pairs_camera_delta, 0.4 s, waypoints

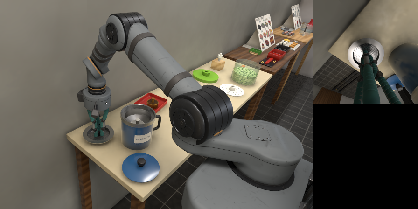R -238 113 956, -11 83 55, 64 -36 67, 12. Base. Camera 1462, 11 -83 -54

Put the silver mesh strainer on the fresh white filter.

position x=+26 y=-132 z=-87 grip=-12 | base forward=+0 left=+0 turn_left=+0.0
